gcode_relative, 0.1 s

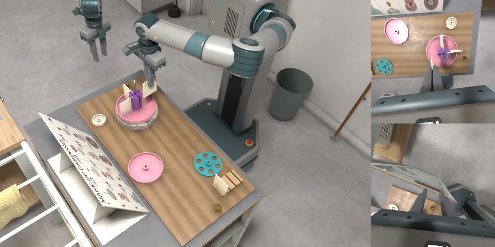R 627 -250 141, 0 0 -100, -96 -26 0, 40. L 586 80 223, 0 0 -100, 9 -100 0, 3. Base. Camera 1101 863 1175, -42 -45 -79, -78 62 6

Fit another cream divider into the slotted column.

T2 G91 G1 X-1.9 Y-9.1 Z0.0 A0.0 B0.0 C0.0 S0.0
